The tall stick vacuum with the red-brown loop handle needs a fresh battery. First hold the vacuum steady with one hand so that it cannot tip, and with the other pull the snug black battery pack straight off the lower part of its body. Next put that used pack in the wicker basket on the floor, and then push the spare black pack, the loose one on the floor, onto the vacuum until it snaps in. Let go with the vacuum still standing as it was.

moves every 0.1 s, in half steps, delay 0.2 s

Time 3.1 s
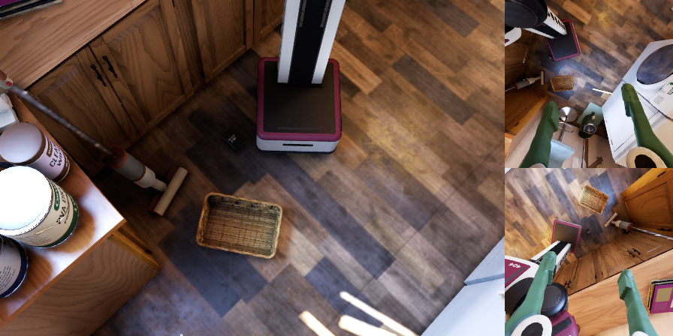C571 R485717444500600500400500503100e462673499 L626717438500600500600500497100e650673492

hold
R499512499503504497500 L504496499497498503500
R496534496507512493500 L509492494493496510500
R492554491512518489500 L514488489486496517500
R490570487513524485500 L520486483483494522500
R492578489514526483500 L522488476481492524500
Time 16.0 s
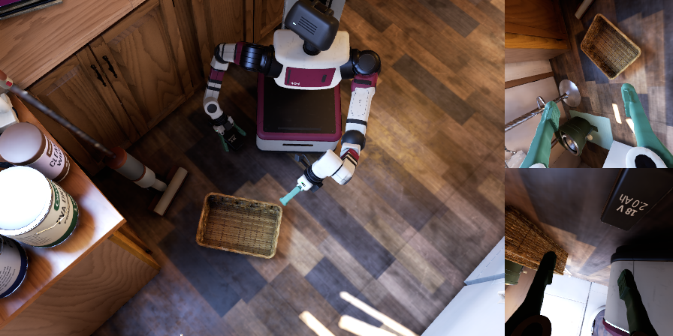C571 R484999459548572449568506573100e473939533 L536907367451583473559554560100e594901415

R500510500e499512501 L500508500
hold
hold
R493514518503500500500
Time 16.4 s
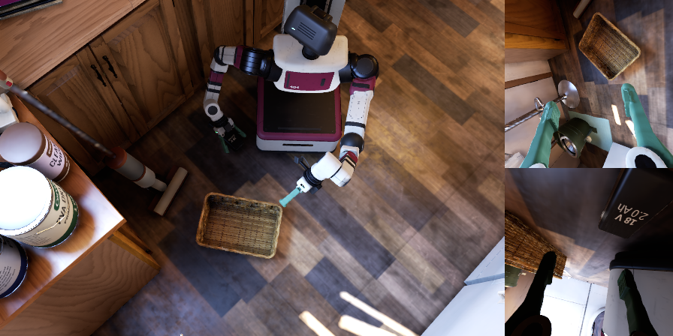C571 R484999459548572449568506573100e472942534 L535910367451583473559554560100e593903415

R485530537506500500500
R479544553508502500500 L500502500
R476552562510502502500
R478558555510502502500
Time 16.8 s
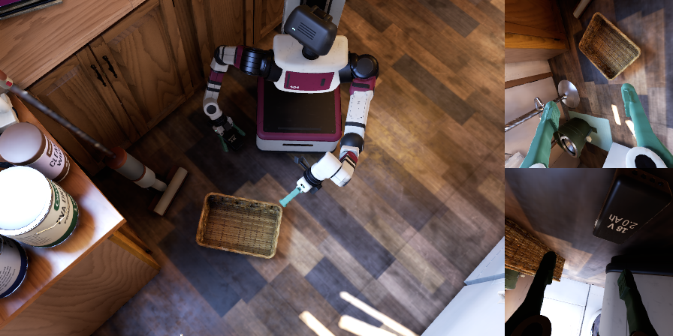C571 R481999465548573451568504573100e473943534 L536910367451583473559554560100e593904415

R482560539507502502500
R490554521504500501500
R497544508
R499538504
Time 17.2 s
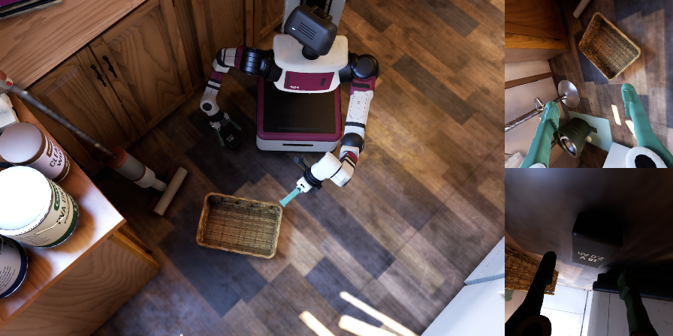C571 R477999475547576454569501572100e475947530 L536910367451583473559554560100e593904415

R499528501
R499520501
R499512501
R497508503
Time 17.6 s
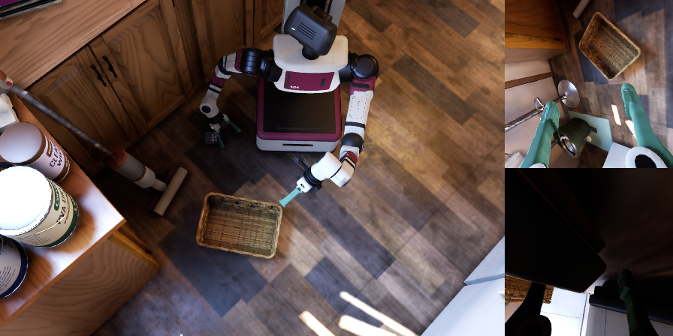C571 R477999476547576455569500572100e476951524 L536910367451583473559554560100e594904415

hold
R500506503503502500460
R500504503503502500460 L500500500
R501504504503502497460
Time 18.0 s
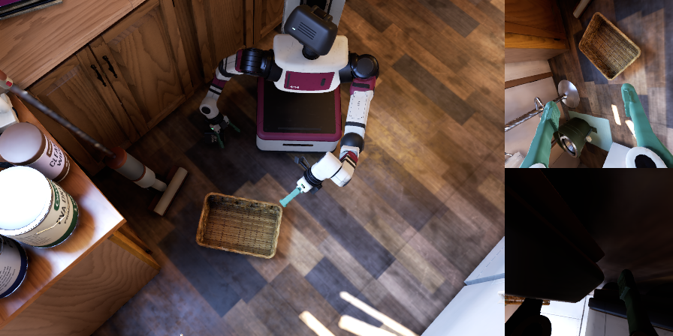C571 R476999476546576455569501573100e477951524 L536910367451583473558554560100e594904415

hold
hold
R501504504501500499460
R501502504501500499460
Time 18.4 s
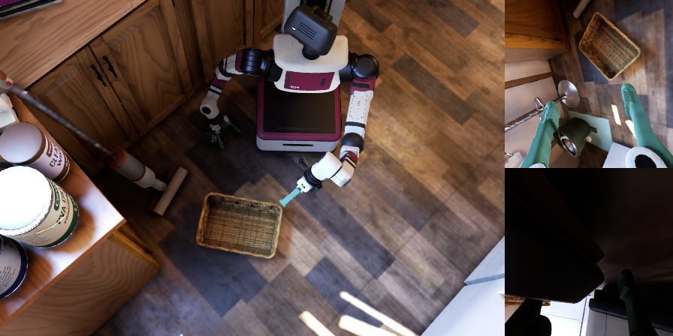C571 R476999476546577455569501572095e477951524 L536910367451583473559554560100e594904415

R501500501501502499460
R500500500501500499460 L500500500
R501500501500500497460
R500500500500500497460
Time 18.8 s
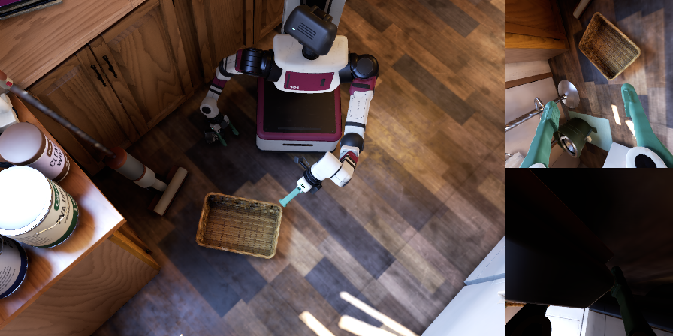C571 R476999476546577455569501572059e477951524 L536910367451583473559554560100e594904415

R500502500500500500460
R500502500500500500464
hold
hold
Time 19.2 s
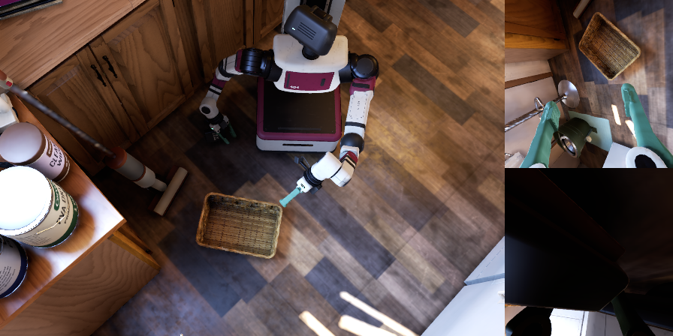C571 R476999476547576455569500572022e477951524 L536910367451583473559554560100e594904415

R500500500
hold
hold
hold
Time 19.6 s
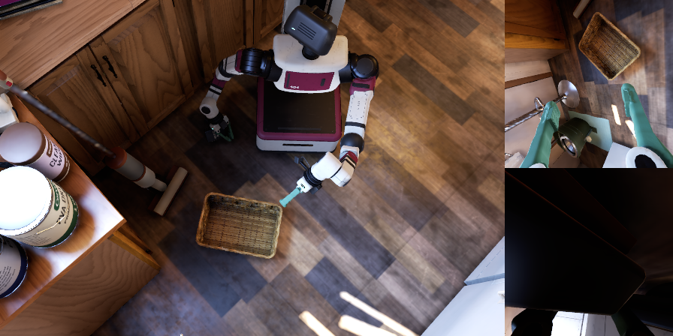C571 R476999476547576455569500572000e477951524 L536910367451583473559554560100e594904415

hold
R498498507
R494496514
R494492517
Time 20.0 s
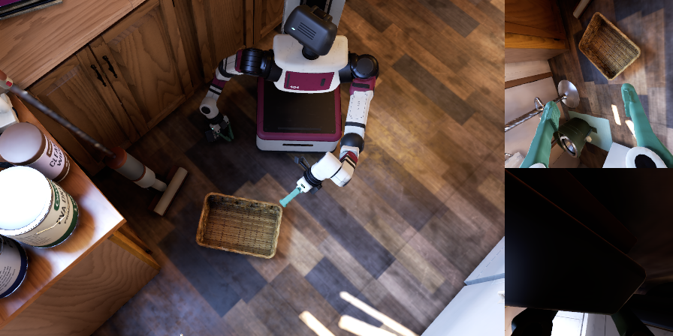C571 R476999477547576455569500572000e477951524 L536910367451583473559554560100e594904415

R494488517
R494476514
R496460510
R500442506
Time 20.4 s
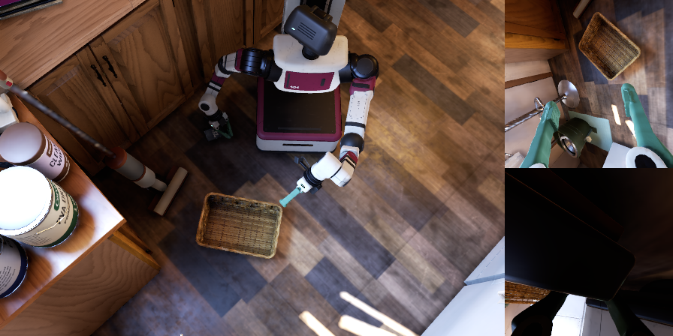C571 R475999480547576455569500572000e476948528 L536910367451583473559554560100e594904415

R499432501500498500540
R496454501500492503540
R490484501500484506540
R482498501500474508540
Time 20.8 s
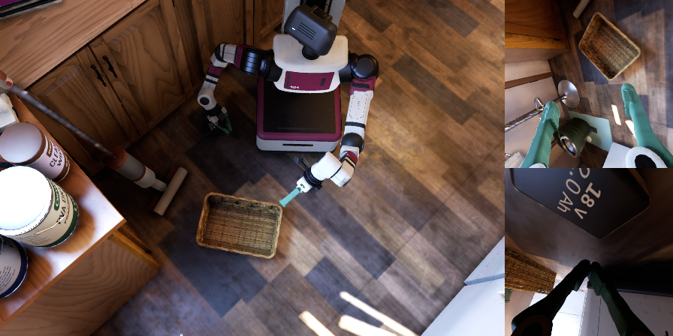C571 R474999481546578457567501574000e472939537 L536910367451583473559554560100e594904415

R477498502500468511540
R476496504500466511540
R474498502501466510540
R474498502503466511540
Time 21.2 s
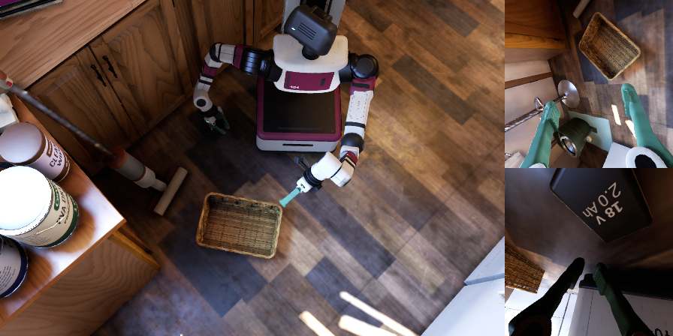C571 R470999482549581468549505587025e466938534 L536910367451583473559554560100e594904415

R473496504503466511540
R473496504503468511540
R473496504503468511540
R472496502503466511539
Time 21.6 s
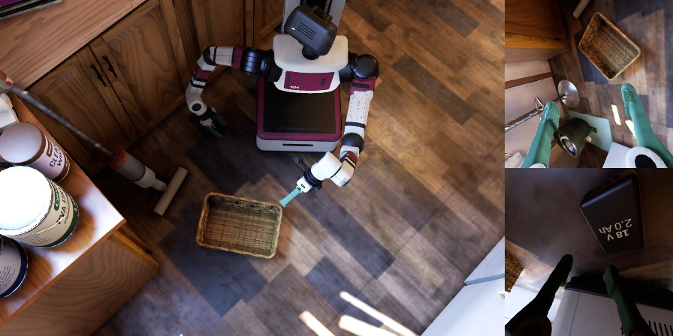C571 R464999483548586482524507597061e460937529 L536910367451583473559554560100e594904415

R467494504503466511500
R466492505504466510500
R466492505505466511500
R464492509504468513500
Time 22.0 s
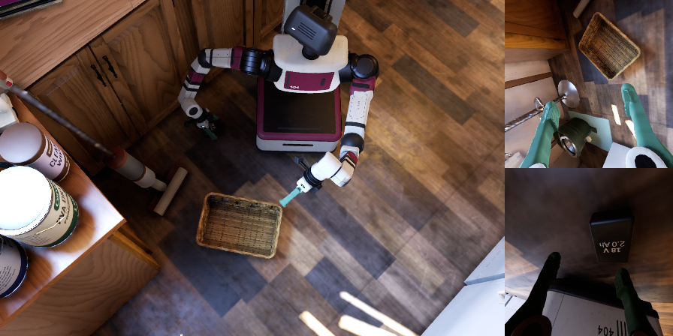C571 R457999484543590496497506600097e454935524 L536910367451583473559554560100e594904415

R463488511504468510500
R466488511504472510500
R474490511503478509500
R486492508
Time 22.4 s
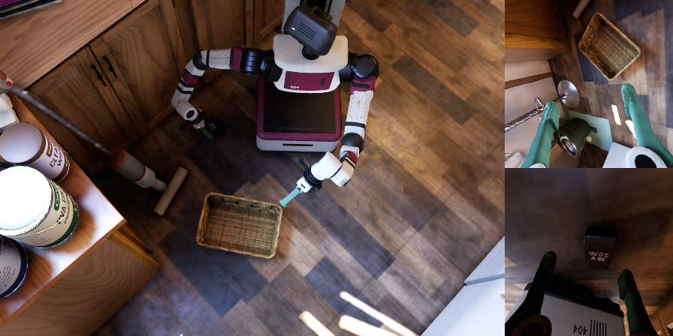C571 R449999486535593508473501596100e450932521 L536910367451583473559554560100e594904415

hold
R500500500500500500500
hold
R500504500
R497524500
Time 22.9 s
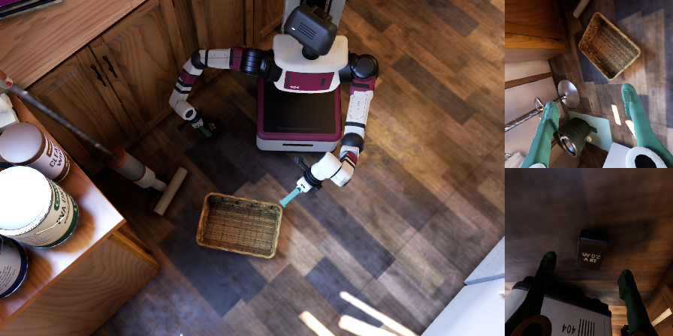C571 R447999487533594510468500595100e449930521 L536910367451583473559554560100e594904415

R497546503500498500500
R500560503500496500500
R501564504
R507554504
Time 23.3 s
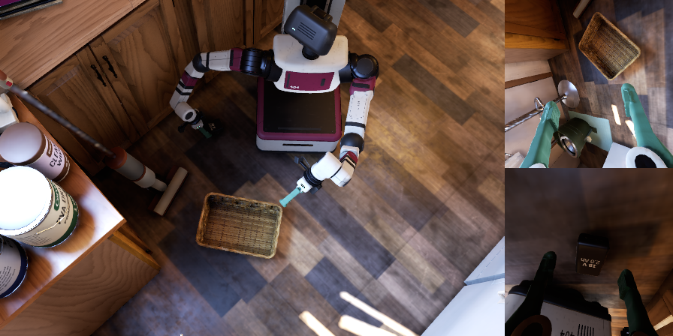C571 R447999487533594511468501595100e453937517 L536910367451583473559554560100e594904415

R511540506
R508530503
R507524502
R506518503
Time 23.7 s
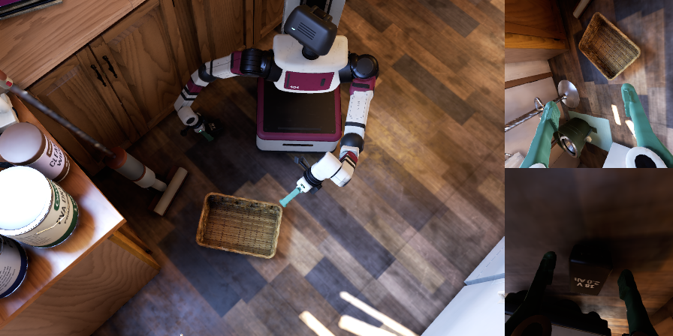C571 R448999488533594511467501594100e457944512 L536910367451583473559554560100e594904415

R504510501
R503504500
R500502500
hold
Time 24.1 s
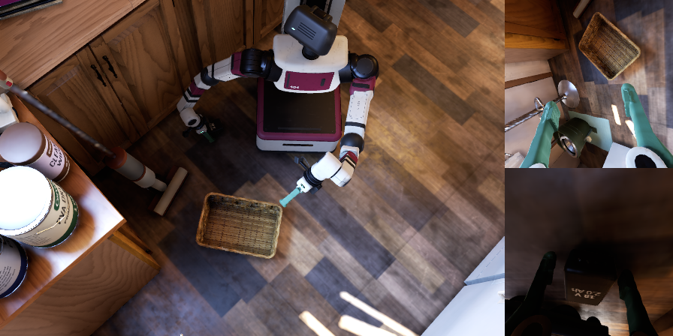C571 R449999489533594511467500594100e458945510 L536910367451583473559554560100e594904415

R500500500500500500460
R500500500500500500460
R500500500500500500460
hold
R500498500500500500460
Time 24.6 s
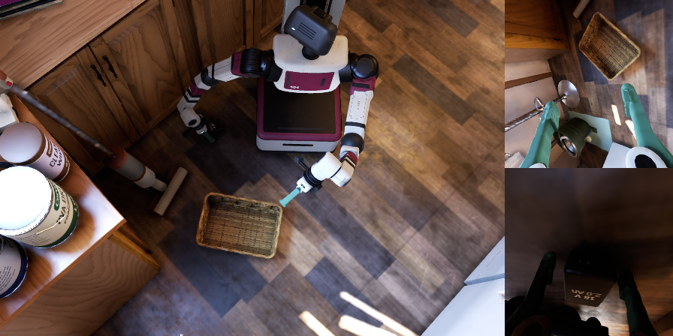C571 R449999489533594511467500594099e458946510 L536910367451583473559554560100e594904415

R500498500500500500460
R500500500500500500460
R500500500500500500460
R500500500500500500490
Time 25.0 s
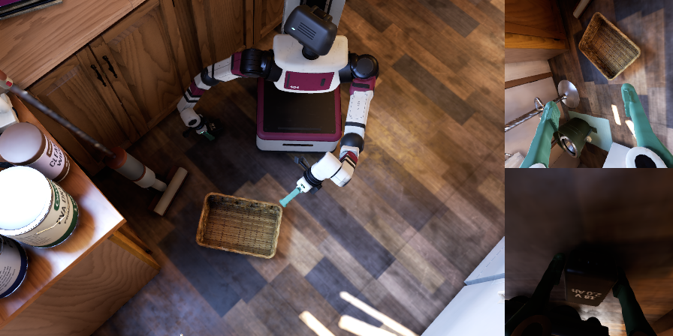C571 R449999489533594511467500594070e458945510 L536910367451583473559554560100e594904415

R500500500500500500490
R500500500500500500490
hold
hold
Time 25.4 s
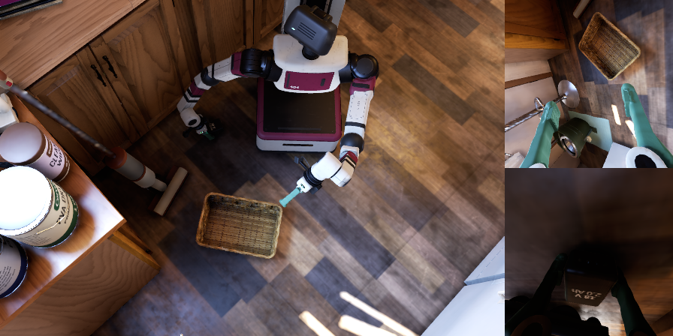C571 R449999489533594511467500594068e458945510 L536910367451583473559554560100e594904415

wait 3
R500474500
R501448496
R513432476499502496500
R526430452500506492500
R538440433500508489500
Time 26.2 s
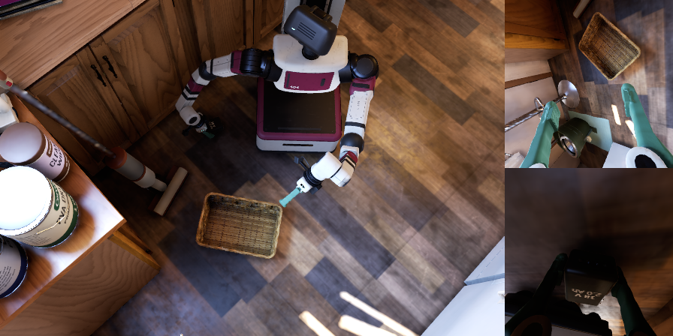C571 R450999486533594510467501595068e455940517 L536910367451583473559554560100e594904415

R544450422499510487500
R545452417497512489500
R547452419497510489500
R547452419497510489500
